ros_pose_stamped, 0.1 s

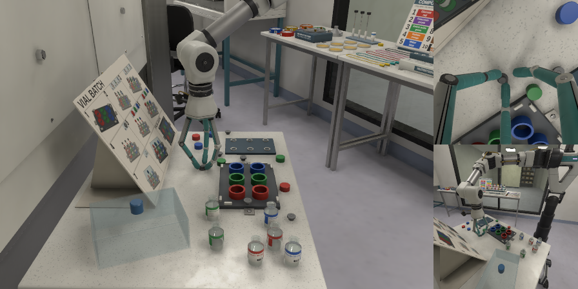R 466 -503 14, 0 0 -100, -100 -2 0, 19, tips 0 -14 201, 17 10 200, -12 7 200. Base. Camera 709 395 536, -27 -85 -45, -95 31 -1
pose: {position: {x: 0.4663, y: -0.5035, z: 0.0141}, orientation: {x: -0.716, y: 0.698, z: 0.000, w: 0.001}}
gripper: {position: 0.0194}
thumb: {thumb_x: 0.0000, thumb_y: -0.0144, thumb_z: 0.2008}
index: {index_x: 0.0172, index_y: 0.0098, index_z: 0.1995}
middle: {middle_x: -0.0124, middle_y: 0.0069, middle_z: 0.2004}
base: {forward: 0.0000, left: 0.0000, turn_left: 0.000}

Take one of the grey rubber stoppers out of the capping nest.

pose: {position: {x: 0.4663, y: -0.5034, z: 0.0141}, orientation: {x: -0.716, y: 0.698, z: 0.000, w: 0.001}}
gripper: {position: 0.0169}
thumb: {thumb_x: 0.0000, thumb_y: -0.0114, thumb_z: 0.1998}
index: {index_x: 0.0169, index_y: 0.0100, index_z: 0.2000}
middle: {middle_x: -0.0109, middle_y: 0.0061, middle_z: 0.2005}
base: {forward: 0.0000, left: -0.0001, turn_left: 0.000}
